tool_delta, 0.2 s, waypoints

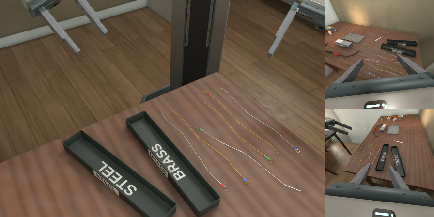R -171 422 679, 63 62 -47, -72 24 -66, 70. L 315 439 609, -51 53 -68, -84 -14 53, 128. Camera 1453, 1 69 73, 100 -1 0

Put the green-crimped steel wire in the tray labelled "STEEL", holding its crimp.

R506472561498496494487 L500500500500500500500
